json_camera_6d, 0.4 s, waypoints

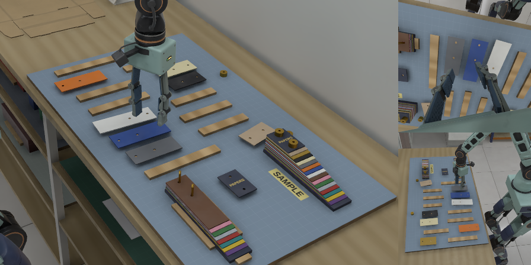R -112 -48 1374, -5 80 59, -86 -34 37, 55. Base. Camera 894, 5 -80 -60
{"arm": {"position": [-0.112, -0.048, 1.374], "rotation": [-0.500, 0.494, -0.712, -0.864, -0.335, 0.375], "gripper": 0.055}, "base": [0.000, 0.000, 0.000]}

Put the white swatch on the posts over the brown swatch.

{"arm": {"position": [-0.156, -0.076, 1.461], "rotation": [-0.859, 0.267, -0.438, -0.509, -0.540, 0.670], "gripper": 0.055}, "base": [0.000, 0.000, 0.000]}
